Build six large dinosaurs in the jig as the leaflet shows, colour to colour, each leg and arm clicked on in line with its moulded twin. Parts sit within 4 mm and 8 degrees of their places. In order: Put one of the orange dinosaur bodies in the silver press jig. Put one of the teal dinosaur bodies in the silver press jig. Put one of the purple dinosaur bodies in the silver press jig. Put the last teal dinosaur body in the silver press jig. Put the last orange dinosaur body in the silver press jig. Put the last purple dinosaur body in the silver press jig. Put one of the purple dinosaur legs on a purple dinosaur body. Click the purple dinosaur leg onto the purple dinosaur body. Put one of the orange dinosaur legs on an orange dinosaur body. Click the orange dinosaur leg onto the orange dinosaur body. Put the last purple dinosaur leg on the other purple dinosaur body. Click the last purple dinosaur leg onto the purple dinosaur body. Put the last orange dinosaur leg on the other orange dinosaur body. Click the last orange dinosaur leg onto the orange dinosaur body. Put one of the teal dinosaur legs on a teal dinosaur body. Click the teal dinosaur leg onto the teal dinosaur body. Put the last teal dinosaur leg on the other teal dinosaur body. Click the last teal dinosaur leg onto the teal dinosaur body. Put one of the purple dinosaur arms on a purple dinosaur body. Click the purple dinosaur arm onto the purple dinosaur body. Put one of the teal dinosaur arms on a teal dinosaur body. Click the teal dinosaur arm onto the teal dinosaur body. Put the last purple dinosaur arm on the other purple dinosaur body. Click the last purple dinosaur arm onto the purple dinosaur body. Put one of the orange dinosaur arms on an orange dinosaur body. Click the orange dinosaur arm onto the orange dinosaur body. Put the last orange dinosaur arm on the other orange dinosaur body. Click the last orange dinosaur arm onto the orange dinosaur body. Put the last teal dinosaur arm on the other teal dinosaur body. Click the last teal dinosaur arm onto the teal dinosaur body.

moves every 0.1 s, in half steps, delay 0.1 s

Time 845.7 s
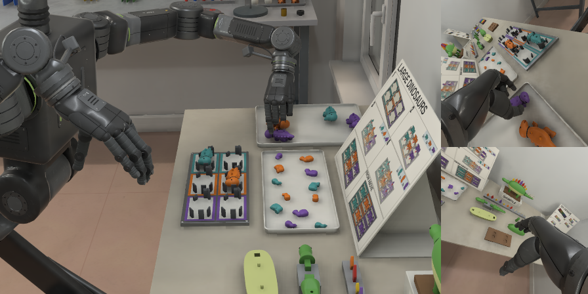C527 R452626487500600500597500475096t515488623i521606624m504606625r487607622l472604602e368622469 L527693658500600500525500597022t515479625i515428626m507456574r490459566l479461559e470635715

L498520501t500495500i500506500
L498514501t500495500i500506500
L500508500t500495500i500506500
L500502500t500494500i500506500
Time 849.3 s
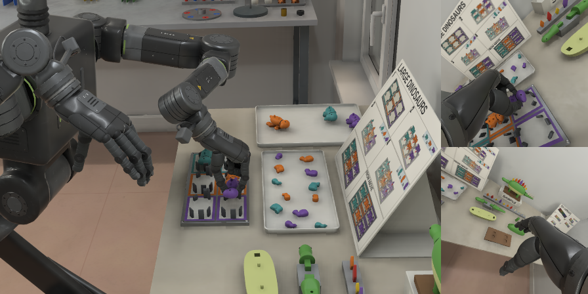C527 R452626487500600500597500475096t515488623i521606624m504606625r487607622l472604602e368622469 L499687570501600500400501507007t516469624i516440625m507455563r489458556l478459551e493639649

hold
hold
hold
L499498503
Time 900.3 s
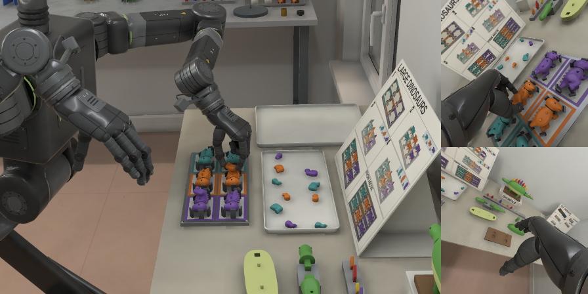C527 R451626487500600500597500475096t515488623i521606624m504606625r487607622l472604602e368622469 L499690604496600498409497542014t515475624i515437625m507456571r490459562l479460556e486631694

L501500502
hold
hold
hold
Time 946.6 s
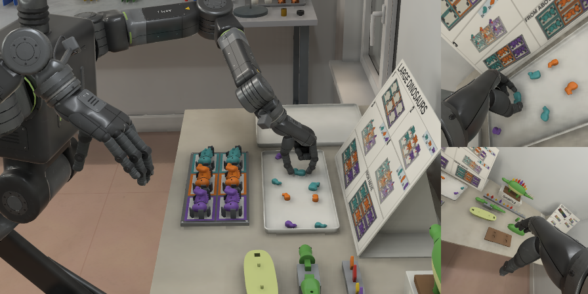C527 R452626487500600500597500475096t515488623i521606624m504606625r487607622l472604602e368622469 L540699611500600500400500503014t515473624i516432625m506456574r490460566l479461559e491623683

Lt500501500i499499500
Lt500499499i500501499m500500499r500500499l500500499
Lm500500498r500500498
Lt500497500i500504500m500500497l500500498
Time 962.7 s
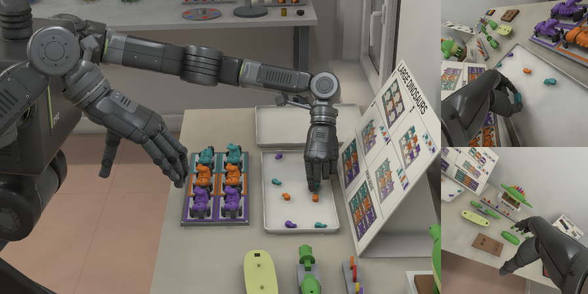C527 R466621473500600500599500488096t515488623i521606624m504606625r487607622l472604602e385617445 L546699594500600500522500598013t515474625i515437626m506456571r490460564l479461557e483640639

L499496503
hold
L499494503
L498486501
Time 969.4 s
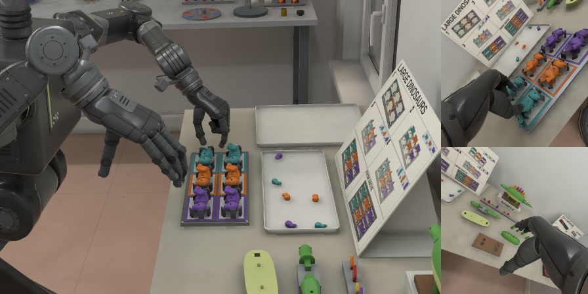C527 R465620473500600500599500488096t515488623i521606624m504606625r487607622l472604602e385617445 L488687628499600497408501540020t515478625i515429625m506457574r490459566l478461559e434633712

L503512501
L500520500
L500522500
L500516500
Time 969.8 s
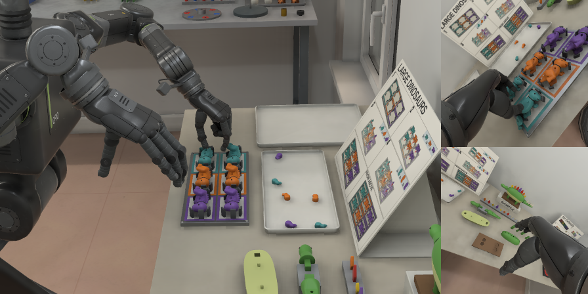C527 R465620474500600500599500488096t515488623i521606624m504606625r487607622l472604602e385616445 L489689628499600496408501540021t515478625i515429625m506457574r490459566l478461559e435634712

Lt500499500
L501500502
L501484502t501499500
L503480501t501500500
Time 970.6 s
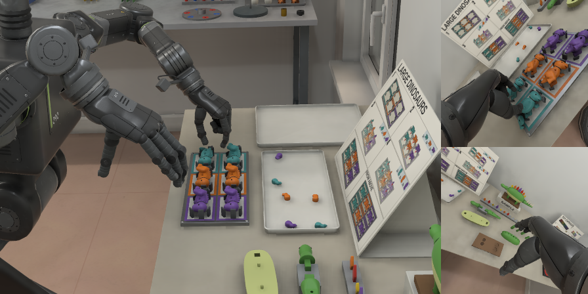C527 R465620473500600500599500488096t515488623i521606624m504606625r487607622l472604602e385617445 L488687628499600497408501540019t515477624i515429625m506457574r490459566l478461559e434633712

L495498504498512495500
L487496510497524488500
L477496517494534483500
L475502518494538481500
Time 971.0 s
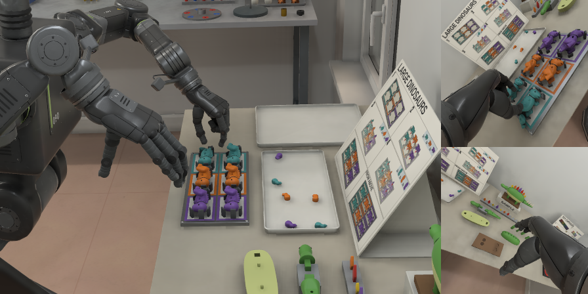C527 R465620473500600500599500488096t515488623i521606624m504606625r487607622l472604602e385617445 L486686630505600494415508552019t515477624i515429625m506457574r490459566l478461559e428629715

L482522513496528486500
L494540505498512495500
L500538500
L503526501
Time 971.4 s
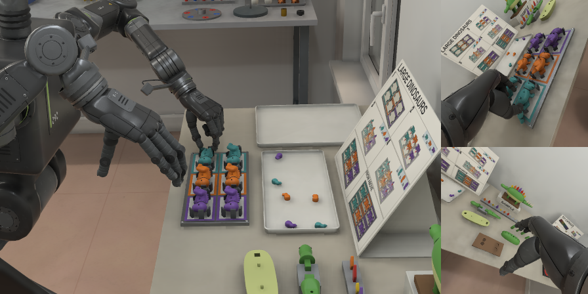C527 R465620474500600500599500488096t515488623i521606624m504606625r487607622l472604602e385617445 L484692631511599491423514562019t515477624i515429625m506457574r490459566l478461559e423627717

L503510507
L505502511
L505498515
L506500517
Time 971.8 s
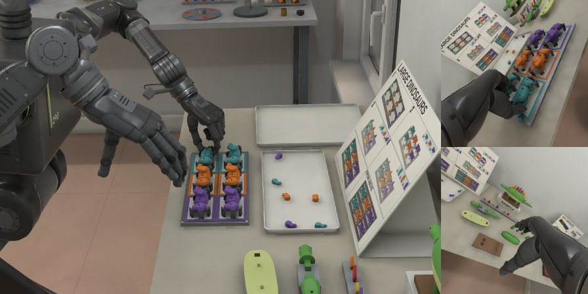C527 R465620474500600500599500488096t515488623i521606624m504606625r487607622l472604602e385617445 L484694633511599491423514562019t515477624i515429625m506457574r490459566l478461559e422627717

L506504517
L506508517
L503510516
L502510514
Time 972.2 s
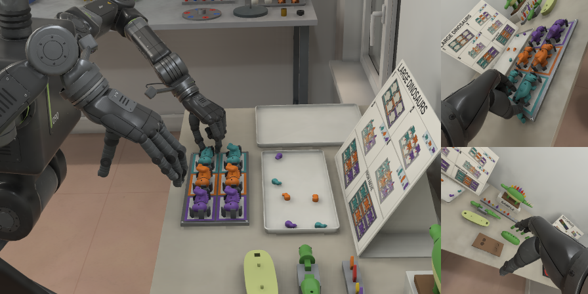C527 R465620474500600500599500488096t515488623i521606624m504606625r487607622l472604602e385617445 L485695636511599491423514562019t515477624i515429625m506457574r490459566l478461559e420625717

L502510514
L502508514
L502504514
L503500512
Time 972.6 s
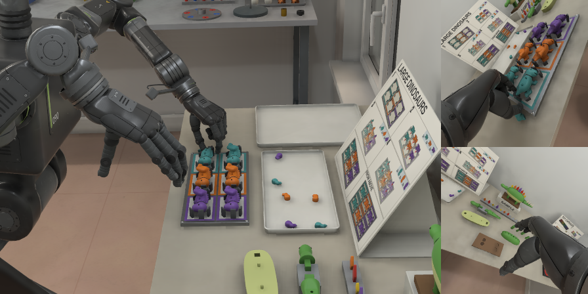C527 R465620474500600500599500488096t515488623i521606624m504606625r487607622l472604602e385617445 L486697639511599491423514562019t515477624i515429625m506457574r490459566l478461559e419624718

L501494508
L502488504
L501472502
L500458500500502500500
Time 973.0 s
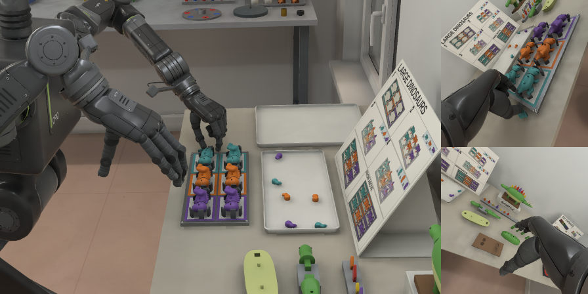C527 R465620474500600500599500488096t515488623i521606624m504606625r487607622l472604602e385617445 L486694640511599491423514562019t515477624i515429625m506457574r490459566l478461559e418622718

L501450502501510502500
L500454504503522501500
L498470510503538503500
L496486511504548505500
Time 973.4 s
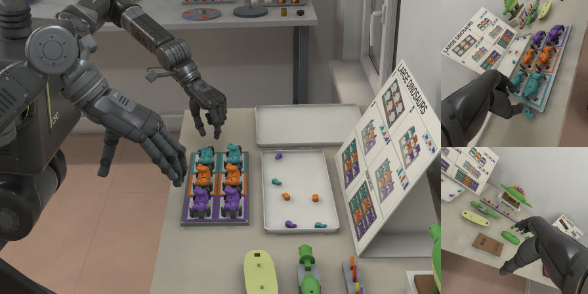C527 R465620474500600500599500488096t515488623i521606624m504606625r487607622l472604602e385617445 L485686641509599492432512572019t515477624i515429625m506457574r490459566l478461559e415619719

L497496512504556505500
L495498513506562504500
L494498511506566504500
L492496512505568502500
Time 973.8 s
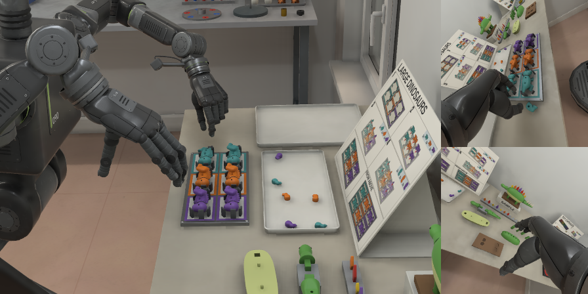C527 R465620474500600500599500488096t515488623i521606624m504606625r487607622l472604602e385617445 L484685644503600494467507594019t515477624i515429625m506457574r490459566l478461559e419622718

L492498512505568502500
L492498512507568501500e545522488
L492498512509564500500e544518487
L494496511508558499500e540516486
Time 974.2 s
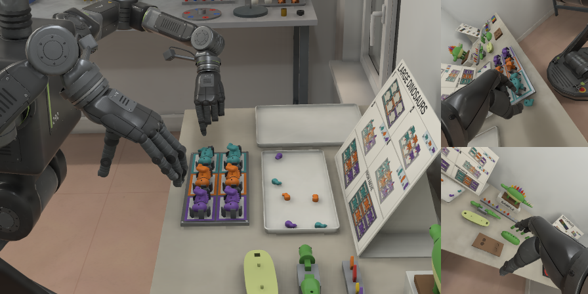C527 R465620474500600500599500488096t515488623i521606624m504606625r487607622l472604602e385617445 L482684647500600497513502599019t515477624i515429625m506457574r490459566l478461559e427626716

L495502509504542500500e528516489
L498506505503522501500
hold
L500502500
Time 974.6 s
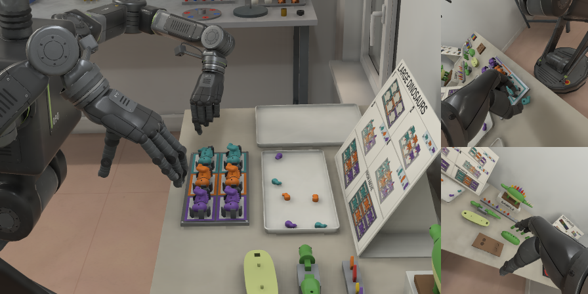C527 R465620474500600500599500488096t515488623i521606624m504606625r487607622l472604602e385617445 L481685648500600500533500595019t515477624i515429625m506457574r490459566l478461559e431629714

hold
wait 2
L494498483493514503500
L487500466487528506500
L483512457482536508500
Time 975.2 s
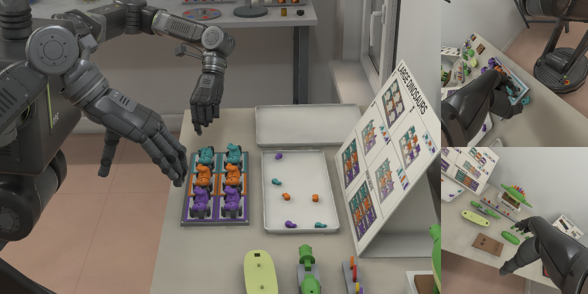C527 R465620474500600500599500488096t515488623i521606624m504606625r487607622l472604602e385617445 L480685646498600497538504592019t515477624i515429625m506457574r490459566l478461559e434630713

L484528459484534509500
L490546474490524507500
L495554489
L500548500
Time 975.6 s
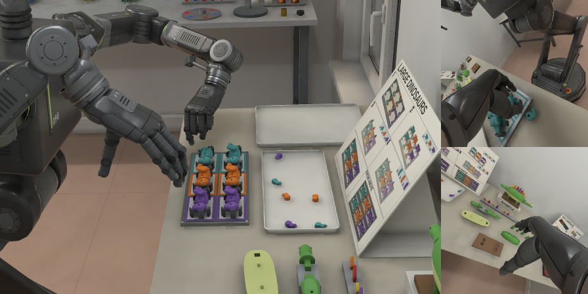C527 R465621473500600500599500488096t515488623i521606624m504606625r487607622l472604602e385617445 L477690639492599489555513583019t515477624i515429625m506457574r490459566l478461559e439635710

L501532502
L502514505
L503504507
L508498512
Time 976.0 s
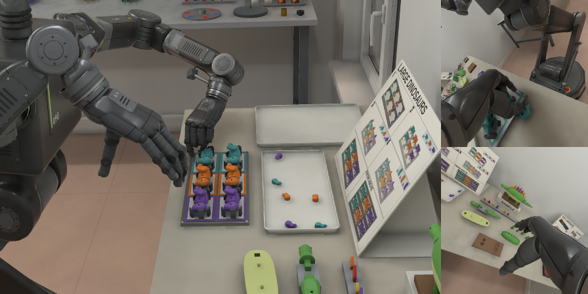C527 R465620474500600500599500488096t515488623i521606624m504606625r487607622l472604602e385617445 L477698639492599489555514582019t515477624i515429625m506457574r490459566l478461559e440638709

L508498514
L508498512
L506498508
L504494505
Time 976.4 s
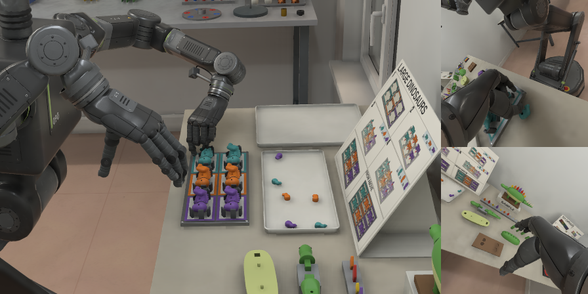C527 R465620474500600500599500488096t515488623i521606624m504606625r487607622l472604602e385617445 L479698641492599489555514582019t515477624i515429625m506457574r490459566l478461559e439638709

L501488502
L500474500
L500462500
L501448502
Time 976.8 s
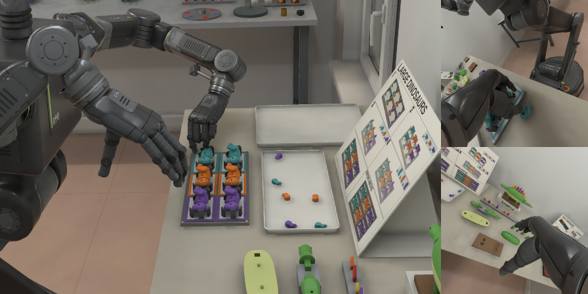C527 R465620474500600500599500488096t515488623i521606624m504606625r487607622l472604602e385617445 L479694642492599489555514582019t515477624i515429625m506457574r490459566l478461559e439636709

L502444505502496499500
L509458520507482497500
L514478535514470492500
L516492541516464491500
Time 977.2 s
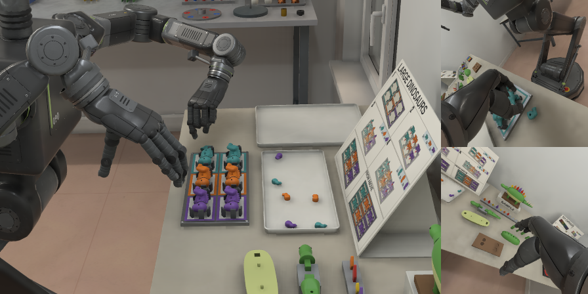C527 R465621473500600500599500488096t515488623i521606624m504606625r487607622l472604602e385617445 L480685644495600492549510587019t515477624i515429625m506457574r490459566l478461559e435632712

L515496537515468493500
L510500522509480496500
L504504509
hold
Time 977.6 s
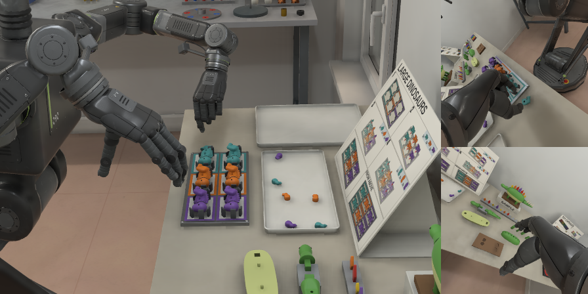C527 R465620474500600500599500488096t515488623i521606624m504606625r487607622l472604602e385617445 L483685651500600500533500595019t515477624i515429625m506457574r490459566l478461559e431629714

hold
hold
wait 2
Le499514498
hold
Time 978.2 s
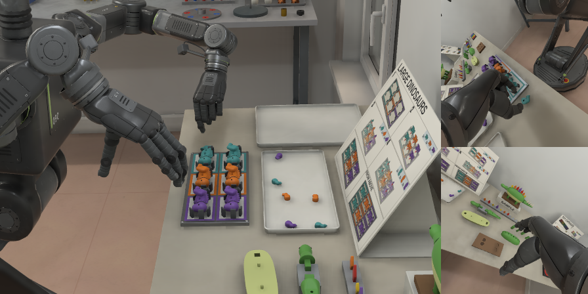C527 R465620474500600500599500488096t515488623i521606624m504606625r487607622l472604602e385617445 L483685651500600500532500595019t515477624i515429625m506457574r490459566l478461559e431630714

Le498526496
Le498532495
Le498532495
Le498530495
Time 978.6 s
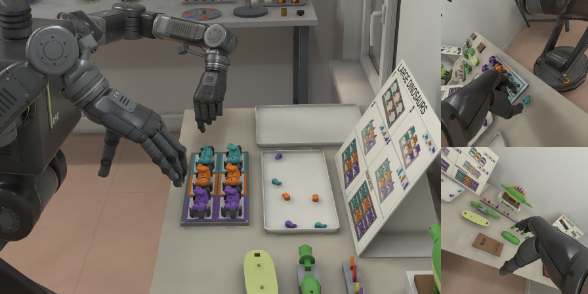C527 R465620474500600500599500488096t515488623i521606624m504606625r487607622l472604602e385616445 L483685651500600500532500595019t515477624i515429625m506457574r490459566l478461559e430635713

Le499536492
Le498542490
Le499544487
Le499550483
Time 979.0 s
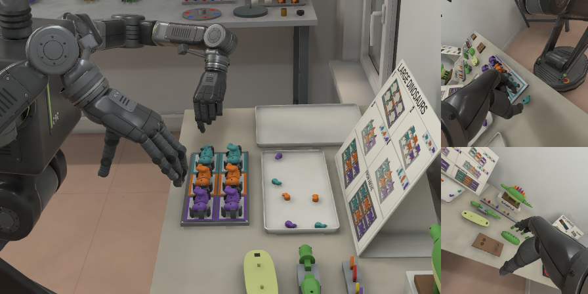C527 R465620474500600500599500488096t515488623i521606624m504606625r487607622l472604602e385617445 L483685651500600500532500595019t515477624i515429625m506457574r490459566l478461559e429643712

Le500552480
L500502500499500498500i500501500e494546483
L498506501497500488500t500493499i501507499m500500499r500500499e478522499
L496508500493500475500t500499500i500501500m500499500r500501500
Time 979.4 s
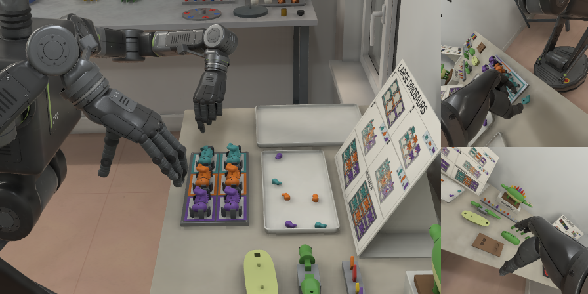C527 R465620474500600500599500488096t515488623i521606624m504606625r487607622l472604602e385616445 L483685651502600499532501595019t515477624i515430625m506457574r490459566l478461559e427651709

L494514501489500466500t501493499i501507499m500500499r500500499
L492516501486500460500t500501500i500499500m500500501r500500501e424480526
L494518501485500456500e416518507
L494520501484500455500t499503501e409552488
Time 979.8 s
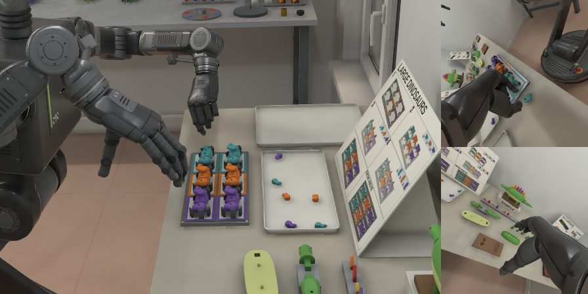C527 R465620474500600500599500488096t515488623i521606624m504606625r487607622l472604602e385617445 L482688651526596491532500595012t515472624i516434625m506457574r490460566l478461559e413650713

L492522501485500456500e406572472
L493522503485500456500
L494520501485500456500
L494522501487500456500
